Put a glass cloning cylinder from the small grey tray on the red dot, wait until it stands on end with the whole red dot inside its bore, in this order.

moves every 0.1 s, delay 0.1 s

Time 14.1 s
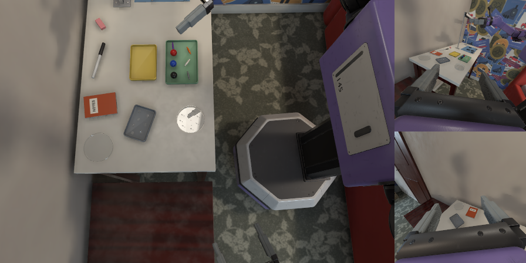C577 R483640349423523441438492578094e592641431 L522673229461514591592496539094e625648168

hold
R499502499
R497506496500500499500
R494514491501500498500
R490522486502499497500
R485533480502499496500
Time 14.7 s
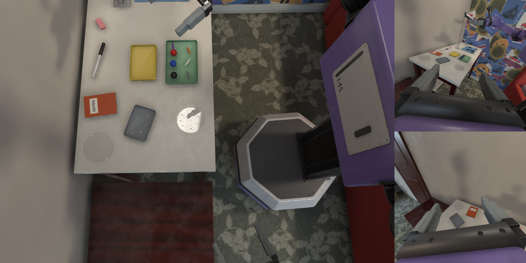C577 R482641349423524441438493578094e591639431 L522673229461514591592496540094e625648168

R480541476502499496495
R478548473503499495500
R478552471504498494492
R478553469503498493500
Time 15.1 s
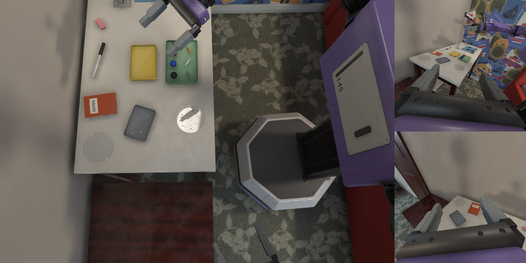C577 R475655340425530440436494577089e578629429 L522673229461514591592496540094e625648168

R478553468503498494491
R478553469503498494500
R478554470503498494492
R479554472503499494500
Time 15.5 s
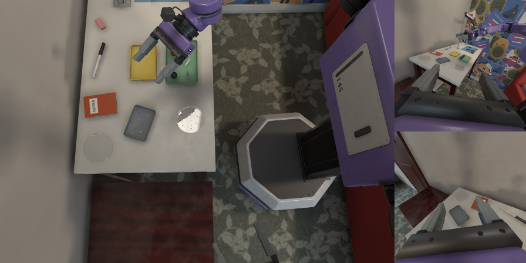C577 R467675329430538440434496575072e558628422 L522673229461514591592496540094e625648168

R479555473503499494494
R481553475503499494500
R482550478503499495500
R486544482502499496500
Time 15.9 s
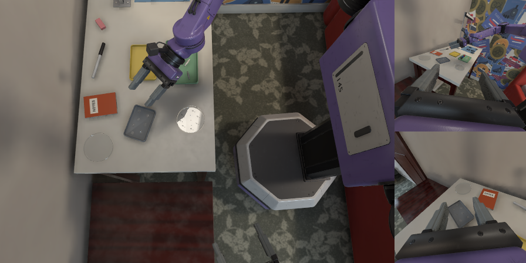C577 R459695319435546440432498573058e544635411 L522673229461514591592496540094e625648168

R489537487502500496500
R493528492
R495518496501500498500
R498511499
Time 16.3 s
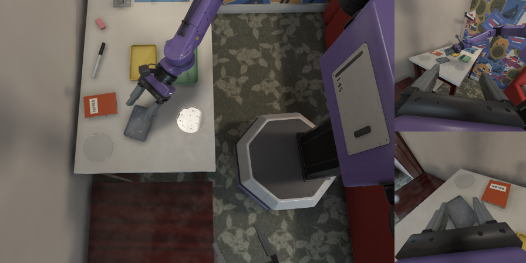C577 R455709313438551440431500572058e537642402 L522673229461514591592496540094e625647168

R499504500
hold
hold
R499501499500500500460
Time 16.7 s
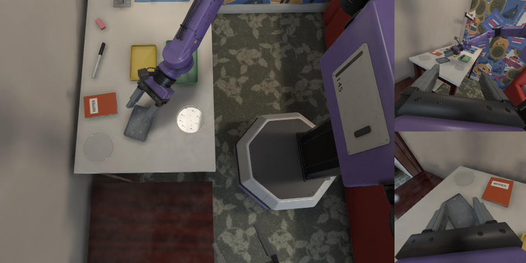C577 R454712313438551440431500572058e536643401 L522673229461514591592496539094e625648168

R498503499500499500460
R497506498500498500460
R497509497500498500489
R497512497500497500500
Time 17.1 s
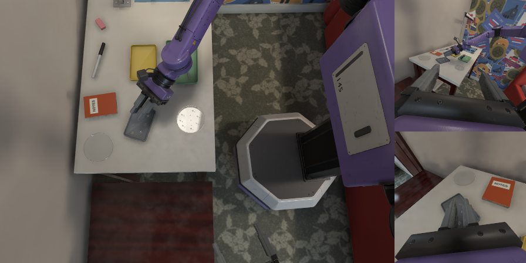C577 R454713312439551440430500571015e536644400 L522673229461514591592496539094e625648168

R498513497
R499514499500498500500
R499512499
R500511500
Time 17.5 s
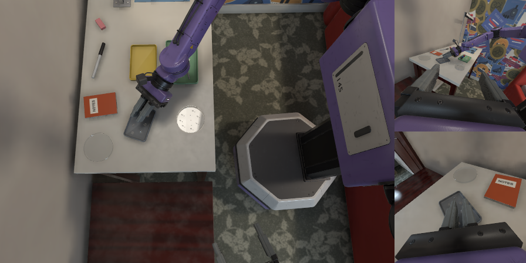C577 R453718311441551438428500569015e535647398 L522673229461514591592496539094e625648168

R500508500
R500506500
R500503500
hold
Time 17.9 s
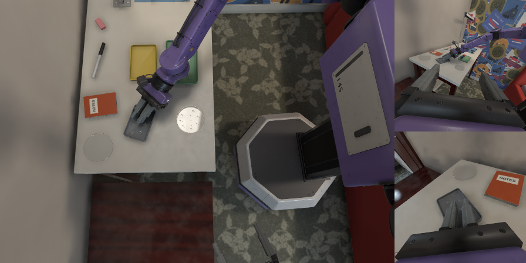C577 R453721311441551438428500569015e536650397 L522673229461514591592496539094e625648168

hold
hold
R500500500500500500497
hold
R500500500500500500497
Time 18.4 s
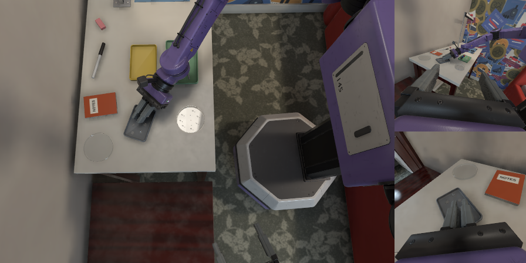C577 R453721311441551438428500569012e536650397 L522673229461514591592496539094e625648168

hold
R500500500500500500497
hold
hold
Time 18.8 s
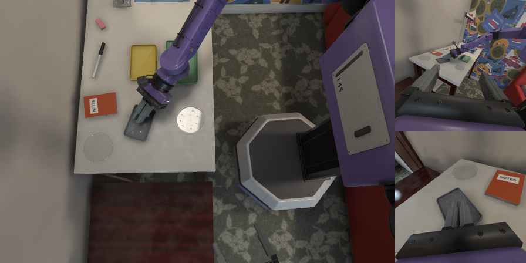C577 R453721311441551438428500569007e536650397 L522673229461514591592496539094e625648168

hold
Re502504501
hold
Re504507502
R500498500
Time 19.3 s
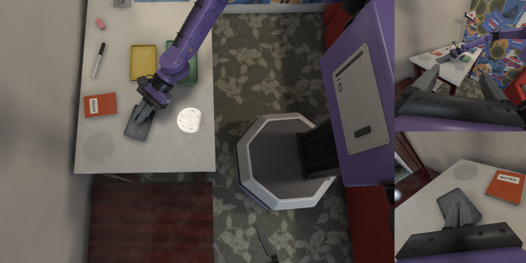C577 R453721311441551438428500569007e536651397 L522673229461514591592496539094e625647168

R501495500
R503489499503500498500
R507484498506501493500
R513481498510502488500e482441490
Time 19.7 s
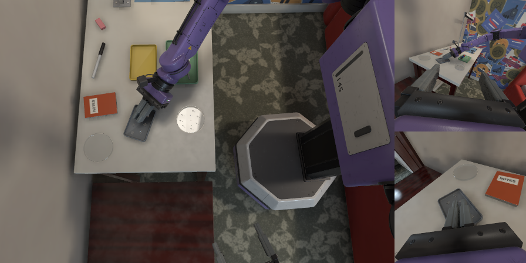C577 R453719311442553439428500569007e536651398 L522673229461514591592496539094e624647168

R520483499512503485500e482431483 Le499501500
R525486501514503484500e485427474
R527489502515504483500e489427466
R528492504515504483500
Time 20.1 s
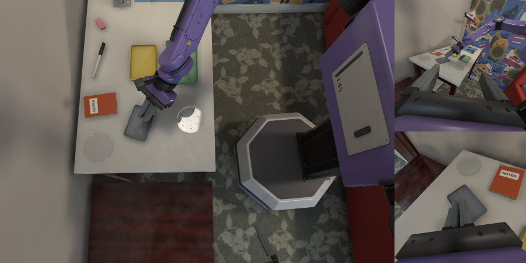C577 R461713310451571449430503571007e531629393 L522673229461514591592496539094e624648168

R529495503515504483500
R530497502515504484500
R532498501515503483500
R533500500515503483500
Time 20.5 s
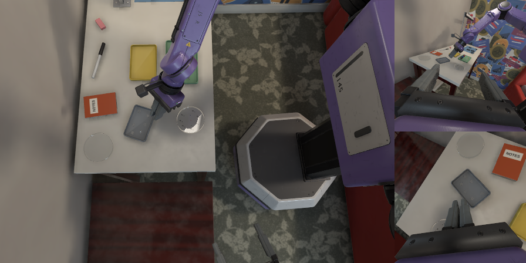C577 R471711311464587466435503576007e529610382 L522673229461514591592496539094e624647168

R533501500514503483500
R532503500514503483500
R532504500514503483500
R532506499514503483500
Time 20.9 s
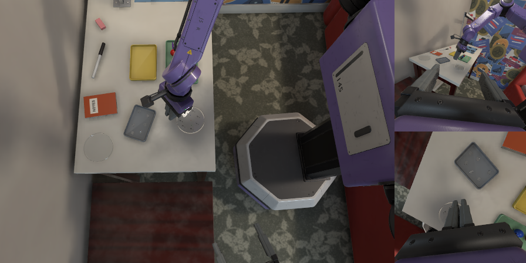C577 R482711311483597483438503579007e529606376 L522673229461514591592496539094e624647168

R531508500514503484500
R528509500513503485500
R522510500511503487500
R516510500508502490500
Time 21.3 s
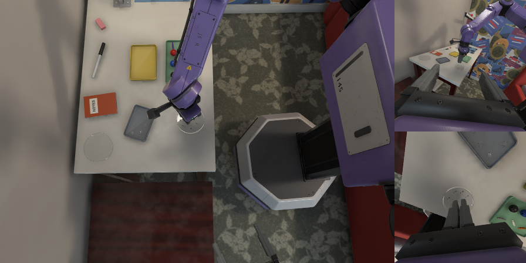C577 R492714311499600498441501581007e527606368 L522673229461514591592496540094e625647168

R509509500505501493500
R504506500503501496500
hold
hold
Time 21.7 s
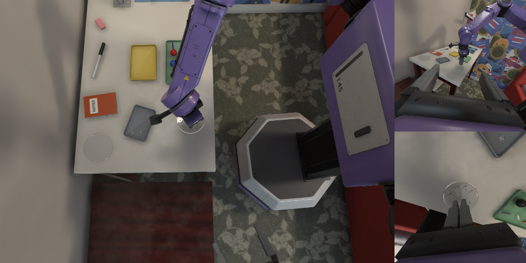C577 R496717311510599506443501582007e525609363 L522673229461514591592496540094e625647168

hold
R499502500
R497504499
R495508498
R495511497
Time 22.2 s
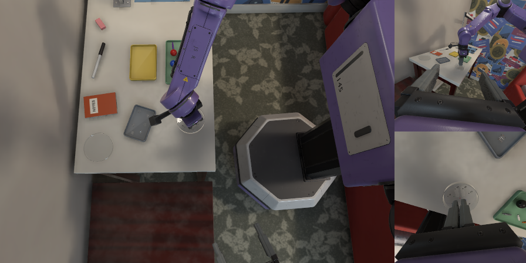C577 R496718311510599507443500582007e525610363 L522673229461514591592496539094e624647168

R496512497
R498512498
R499510499
R500508500
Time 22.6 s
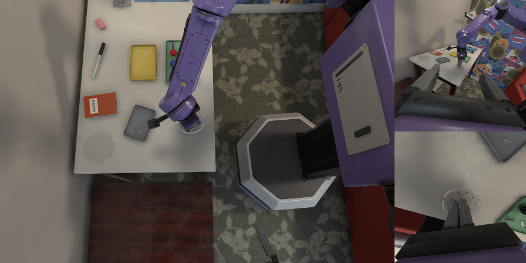C577 R495723310510599507443500582007e524613361 L522673229461514591592496540094e624647168

R500505500
R500504500
hold
hold
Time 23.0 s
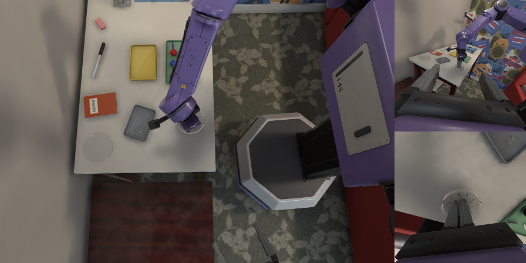C577 R495724310510599507443500582007e523615360 L522673229461514591592496539094e624647168

R500501500500499500509
hold
R500499500500500500500
R500495500
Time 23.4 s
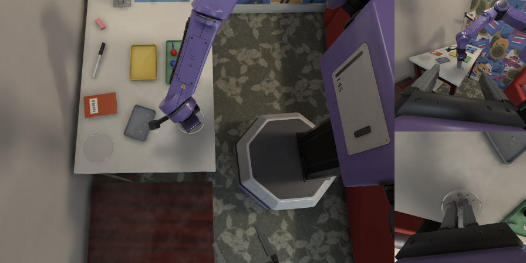C577 R494725310510599507443500582016e523615360 L522673229461514591592496539094e624647168

R500491500499500501500
R500486501497500505500
R500481501494500510500
R501477502491500514500e512469521
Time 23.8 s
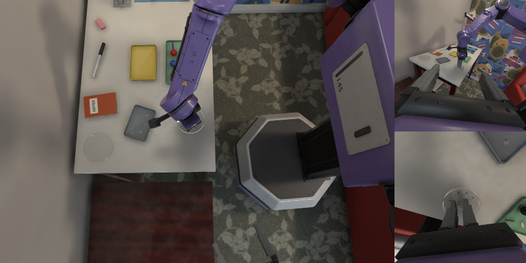C577 R494721310507600505443500582016e524613362 L522674229461514591592496539094e624647168

R503475502489500515529
R504474502489500515500
R504474503489500515540
R505475504490500515540
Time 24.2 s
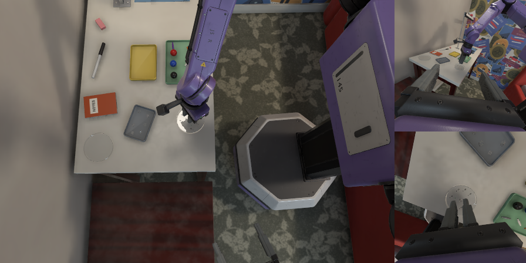C577 R495712311487599491443500582016e529602370 L522673229461514591592496539094e624647168

R507477505490500514540
R508480504491500512540
R507484504492500510538
R505489502495500507500e510490509
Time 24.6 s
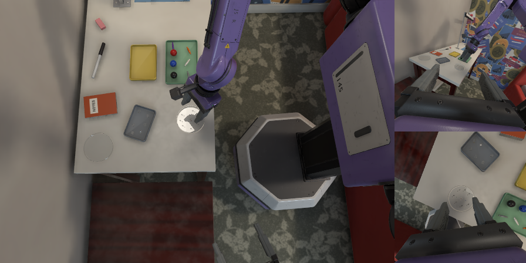C577 R498704312471593480443500582056e536592376 L522673229461514591592496539094e624647168

R503494502497500505500e506494506
R501497501
R501499500
hold
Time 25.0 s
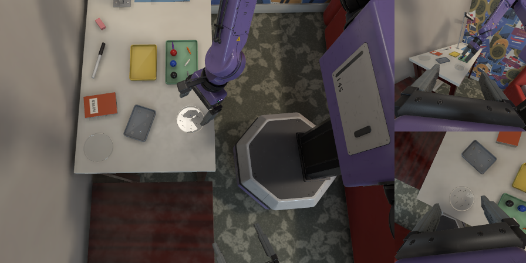C577 R499701313465591476443500582094e539589379 L522673229461514591592496539094e624647168

hold
hold
hold
hold
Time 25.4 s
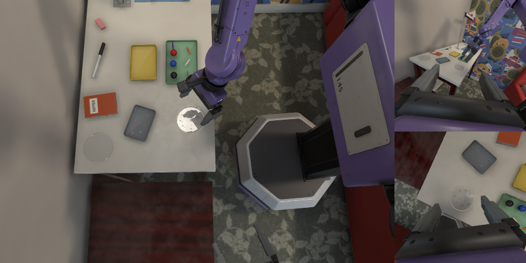C577 R499701313465591476443500582094e539589378 L522673229461514591592496539094e624647168

hold
hold
hold
hold
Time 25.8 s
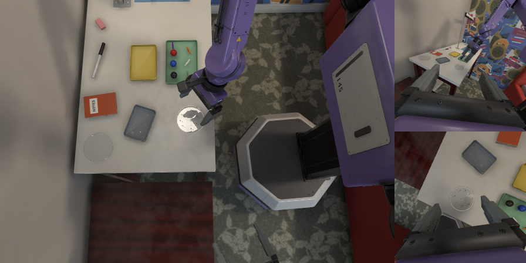C577 R499701313465591476443500582094e539589378 L522673229461514591592496539094e624647168

hold
hold
hold
hold
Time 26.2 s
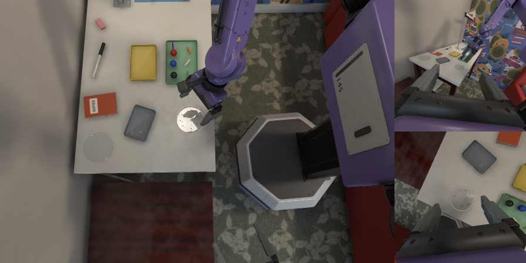C577 R499701313465591476443500582094e539589378 L522673229461514591592496539094e624647168

hold
hold
hold
hold
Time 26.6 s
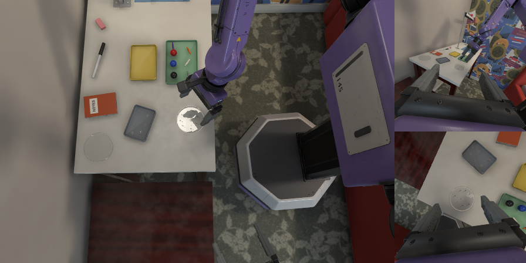C577 R499701313465591476443500582094e539589378 L522673229461514591592496539094e624647168

hold
hold
hold
hold
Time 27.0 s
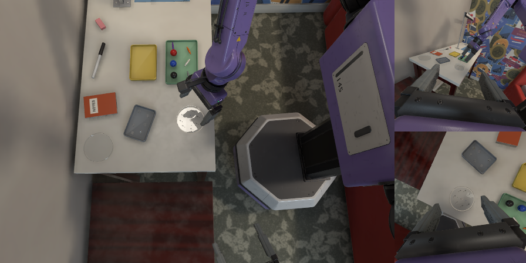C577 R499701313465591476443500582094e539589378 L522673229461514591592496539094e624647168

hold
hold
hold
hold
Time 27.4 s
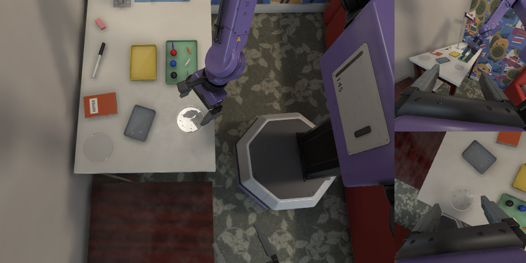C577 R499701313465591476443500582094e539589378 L522673229461514591592496539094e624647168

done
